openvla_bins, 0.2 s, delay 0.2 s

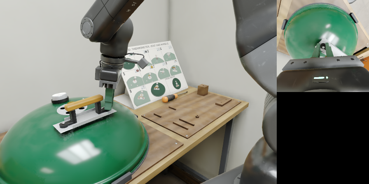R -90 37 617, -13 92 36, -5 36 -93, 18. Camera 410, -2 -93 -36

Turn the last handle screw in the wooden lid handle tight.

127 127 130 125 54 99 52
